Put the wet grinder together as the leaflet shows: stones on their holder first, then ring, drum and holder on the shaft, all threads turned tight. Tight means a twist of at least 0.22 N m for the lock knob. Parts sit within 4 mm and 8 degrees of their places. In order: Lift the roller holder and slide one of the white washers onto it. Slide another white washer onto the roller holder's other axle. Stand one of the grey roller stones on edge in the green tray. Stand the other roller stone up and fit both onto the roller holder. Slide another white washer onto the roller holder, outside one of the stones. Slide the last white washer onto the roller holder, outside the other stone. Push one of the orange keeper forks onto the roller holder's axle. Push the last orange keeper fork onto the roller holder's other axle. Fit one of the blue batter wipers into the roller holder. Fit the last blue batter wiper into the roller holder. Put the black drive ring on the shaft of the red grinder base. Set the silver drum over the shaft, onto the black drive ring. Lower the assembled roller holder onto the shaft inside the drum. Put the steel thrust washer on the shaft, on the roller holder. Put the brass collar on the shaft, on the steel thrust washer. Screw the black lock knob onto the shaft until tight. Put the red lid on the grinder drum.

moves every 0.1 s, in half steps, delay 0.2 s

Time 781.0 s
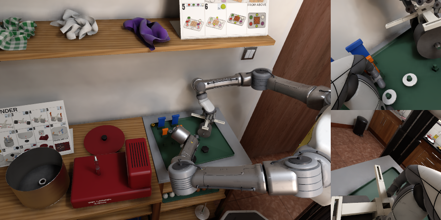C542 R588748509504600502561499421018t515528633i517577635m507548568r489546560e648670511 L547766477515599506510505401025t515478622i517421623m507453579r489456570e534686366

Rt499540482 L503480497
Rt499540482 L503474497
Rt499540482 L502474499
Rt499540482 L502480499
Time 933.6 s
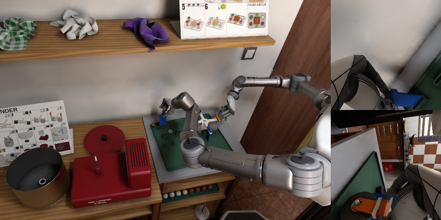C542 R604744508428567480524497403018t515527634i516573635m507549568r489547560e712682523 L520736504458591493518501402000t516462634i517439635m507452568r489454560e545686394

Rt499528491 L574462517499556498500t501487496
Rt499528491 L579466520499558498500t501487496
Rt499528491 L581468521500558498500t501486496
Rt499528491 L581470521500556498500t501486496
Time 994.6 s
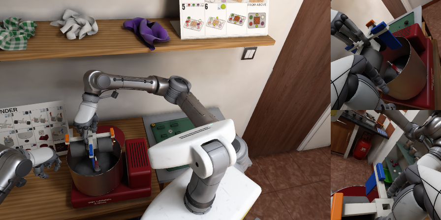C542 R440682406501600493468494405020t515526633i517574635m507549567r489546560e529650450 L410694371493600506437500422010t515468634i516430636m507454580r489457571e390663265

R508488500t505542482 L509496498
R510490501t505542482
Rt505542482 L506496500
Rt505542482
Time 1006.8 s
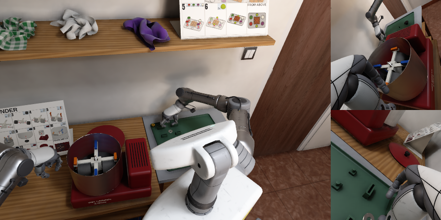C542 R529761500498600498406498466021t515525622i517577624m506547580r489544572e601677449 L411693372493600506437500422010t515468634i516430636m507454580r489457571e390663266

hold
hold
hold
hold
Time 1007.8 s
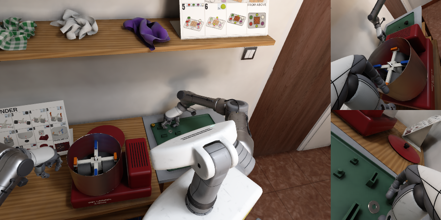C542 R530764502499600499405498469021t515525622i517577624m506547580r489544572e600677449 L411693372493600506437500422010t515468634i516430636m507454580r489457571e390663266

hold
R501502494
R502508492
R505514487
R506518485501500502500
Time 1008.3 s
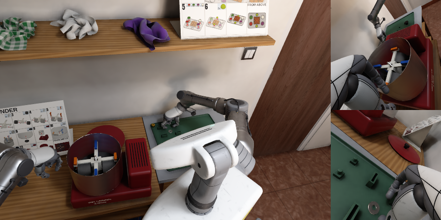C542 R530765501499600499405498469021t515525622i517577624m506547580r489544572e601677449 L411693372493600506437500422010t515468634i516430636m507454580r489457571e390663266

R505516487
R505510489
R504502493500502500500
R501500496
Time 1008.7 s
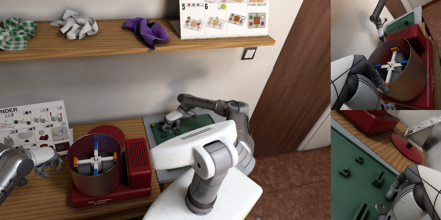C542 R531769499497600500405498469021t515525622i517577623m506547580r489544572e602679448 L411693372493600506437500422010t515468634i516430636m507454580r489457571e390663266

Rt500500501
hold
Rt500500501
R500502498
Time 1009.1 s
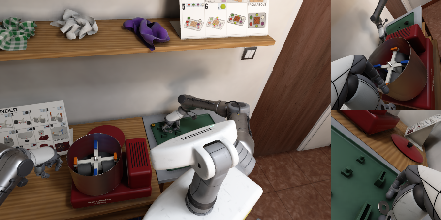C542 R532769498498600500405498470021t516525622i517577623m506547580r489544572e602679448 L411693371493600506437500422010t515468634i516430636m507454580r489457571e390663266

hold
Rt500499501
R500504498t500501500i500498500
Rt501505500i501495500
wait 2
Rt500504500i500495500
Rt501504500
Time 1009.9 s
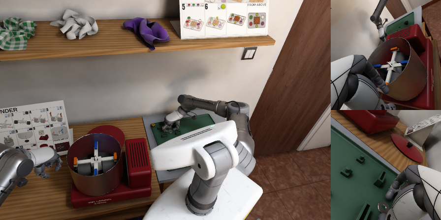C542 R531769498497600500405497470016t516529622i518574623m506547580r489544572e602679448 L411693371493600506437500422010t515468634i516430636m507454580r489457571e390663266

Ri500495500
Rt501504500i501495500
Rt501504500
Rt501504500i501495500
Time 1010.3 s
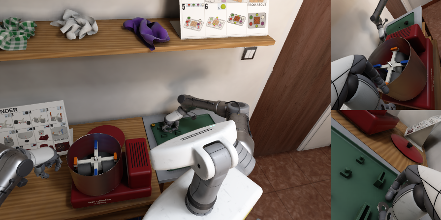C542 R531769498497600500405497470011t517533622i518573624m506547580r489544572e602679448 L411693371493600506437500422010t515468634i516430636m507454580r489457571e390663266

Rt501504501
Rt500504501i500494500
Rt501504501
Rt501506500
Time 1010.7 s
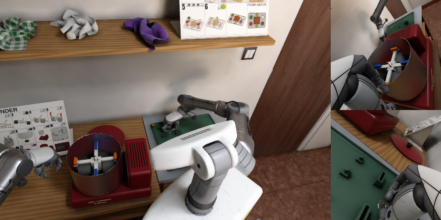C542 R531768498497600500405497470005t518538623i518571624m506547580r489544572e602679448 L411693371493600506437500422010t515468634i516430636m507454580r489457571e390663266

Rt500502499i500498499
Rt500504498i501494498m500500498r500500498
Rt500505497i501493497m500500496r500500497
Rt500505498r500500497
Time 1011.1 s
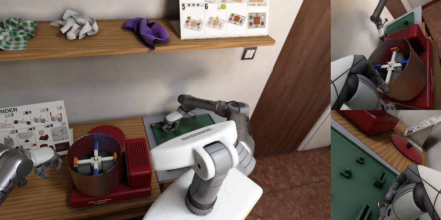C542 R531769498497600500405497470004t518539623i518572624m506547580r489544571e602679448 L411693371493600506437500422010t515468634i516430636m507454580r489457571e390663266

Rt500505498m500500497r500500497
Rt500505498m500500497r500500497
hold
Rt500505498m500500497r500500497
Rm500500497r500501497
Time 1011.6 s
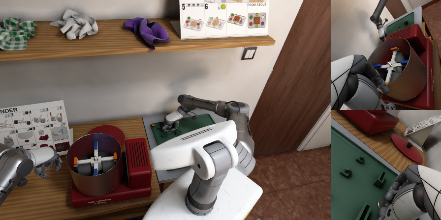C542 R531769498497600500405497470005t518539622i518572624m507547574r489544566e602679448 L411693371493600506437500422010t515468634i516430636m507454580r489457571e390663266

R500498498500500500500
R502498499m500501497r500501498
hold
R503494497m500501499r500501499
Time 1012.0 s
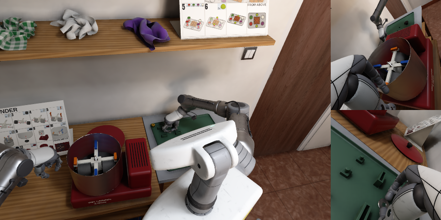C542 R531769498497600499405497470005t518539622i518572624m507547571r489545563e602679448 L411693372493600506437500422010t515468634i516430636m507454580r489457571e390663266

R501488496t500505499i501494499
R500482498t500504499i501495499m500500502r500500501
R500478498t500504499
R500478498m500499503r500499502
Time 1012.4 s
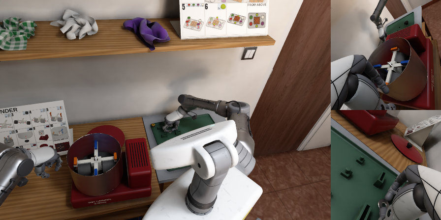C542 R531767498497600499405497470005t518538623i518571624m507548570r489546562e603678448 L411693372493600506437500422010t515468634i516430636m507454580r489457571e390663266

R500480498
R499484496
R499490496
R500494498
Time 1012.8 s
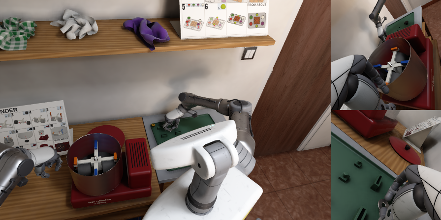C542 R531763498497600500405497470005t518538623i518571624m507547573r489545564e605676448 L411693372493600506437500422010t515468634i516430636m507454580r489457571e390663266

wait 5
R501498496
hold
hold
R496486491500498498500
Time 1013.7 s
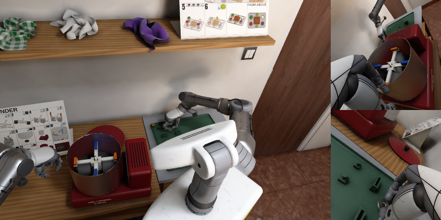C542 R531763498497600499405497470005t518538623i518571624m507547573r489545564e605676448 L411693372493600506437500422010t515468634i516430636m507454580r489457571e390663266

R488470481500494498500
R477446467500492500500
R466426456500490502500
R456412447500490500500e509452506
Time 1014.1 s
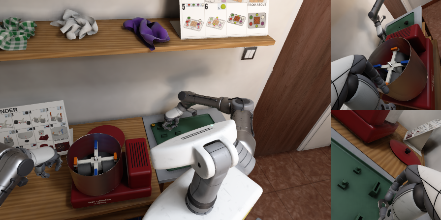C542 R528755494498600500406498465005t518538623i518571624m507547573r489545564e607672448 L411693372493600506437500422010t515468634i516430636m507454580r489457571e390663266

R449408442498490500500e499448510
R444408438498488501500
R442412436498488501500t501505498i501495498
R441414433498490500500i501494497m500500499
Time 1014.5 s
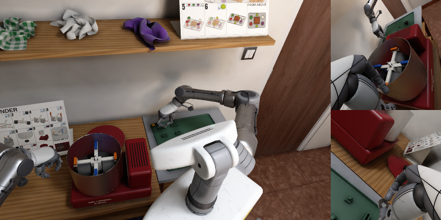C542 R517736481497600499409497458005t518538623i518571624m507547573r489545564e609661449 L411693372493600506437500422010t515468634i516430636m507454580r489457571e390663266

R439418431498490500500t501506498i501493497m500501498r500501499
R437422430498488501500t501505498i501494498r500501498
R434428427498488501500t501506498
R432434427498490500500m500500499e456486518
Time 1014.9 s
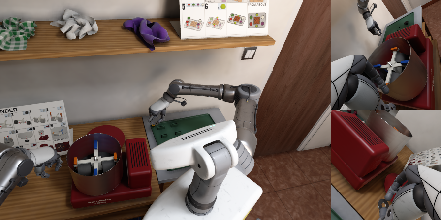C542 R505721469498600499412497452005t518538623i518571624m507548571r489545563e606655451 L411693372493600506437500422010t515468634i516430636m507454580r489457571e390663266

R431436424498488500500
R427440422498488501500t501505499
R425448421498488501500t500504499i500495498m500499501r500500501
R423458421500488500500m500499502r500499502
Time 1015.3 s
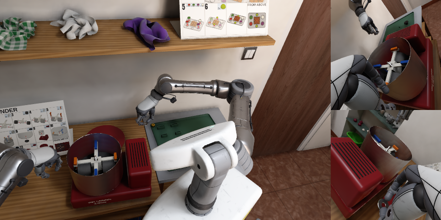C542 R489708453498600498417497445005t518538623i518571624m507548570r489546562e596653455 L411693372493600506437500422010t515468634i516430636m507454580r489457571e390664266

R420464418500488502500
R420474418498486501500m500500502e408510512
R420482418498486501500e399508507
R418494417500486502500
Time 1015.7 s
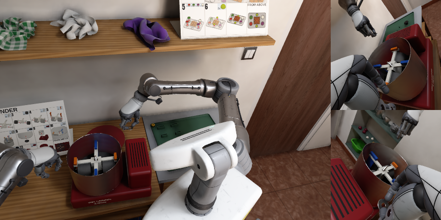C542 R472700436499600497422497437005t518538623i518571624m507547573r489545564e578655458 L411693371493600506437500422010t515468634i516430636m507454580r489457571e390663266

R420506418500486502500t501505498
R421520422500486502500m500500499
R426532425500486502500t501506498i501494498r500501499
R434540436500486502500m500500498
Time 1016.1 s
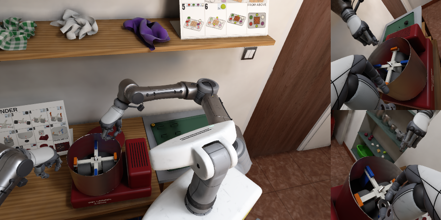C542 R454701419499600496430497429005t518538623i518571624m507547573r489545564e556659457 L411693371493600506437500422010t515468634i516430636m507454580r489457571e390663266

R447542449500486502500m500501498r500501498
R467536467500490502500m500501498
R484524481500494502500
R498512493i501495498
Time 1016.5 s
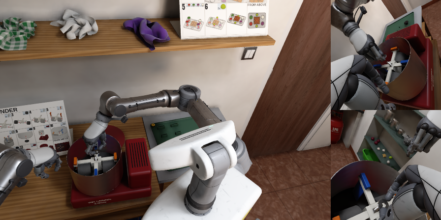C542 R442710407500600496437496422005t518538623i518571624m507548571r489546562e541665453 L411693371493600506437500422010t515468634i516430636m507454580r489457571e390663266

Rt501504498i501496498m500500501r500500501
R504498501m500499502r500499502
hold
Ri500496499m500499502
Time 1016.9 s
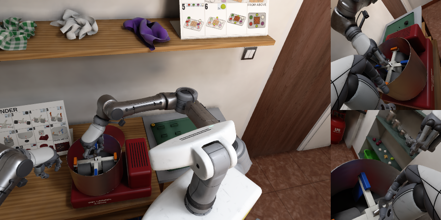C542 R441711407499600495438496422005t518538623i518571624m507547572r489545564e540666452 L411693371493600506437500422010t515468634i516430636m507454580r489457571e390663266

hold
R504500501
R506500501e498496500
Re498496500
hold
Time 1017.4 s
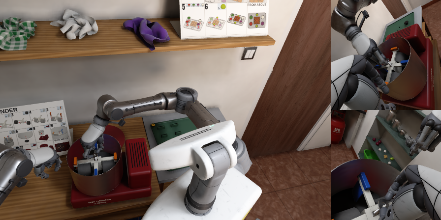C542 R441712407499600495438496422005t518538622i518571624m507547573r489545564e540666453 L411693371493600506437500422010t515468634i516430636m507454580r489457571e390663266

R502498500
hold
hold
hold
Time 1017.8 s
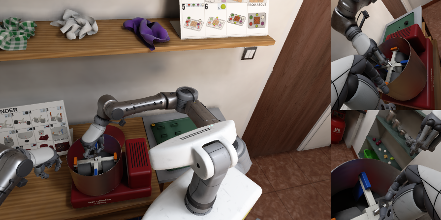C542 R441712407499600495438496422005t518538622i518571624m507547573r489545564e540666453 L411693371493600506437500422010t515468634i516430636m507454580r489457571e390663266

R502500500498500500500
R500500500
R500500502498500500500
R502500500498500500500
R502500500
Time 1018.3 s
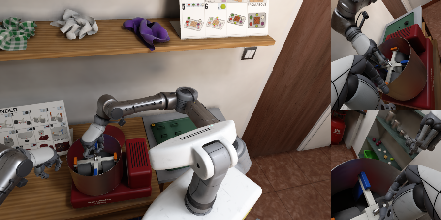C542 R441712407499600494438495422005t518538622i518571624m507547573r489545564e540666452 L411693371493600506437500422010t515468634i516430636m507454580r489457571e390663266

hold
hold
hold
hold
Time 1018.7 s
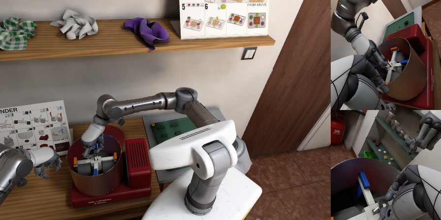C542 R441712407500600494438495422005t518538622i518571624m507547573r489545564e539666452 L411693371493600506437500422010t515468634i516430636m507454580r489457571e390663266

R504500499
R505500497
R505500497498500500500
R504502499
R502504499
R502506499
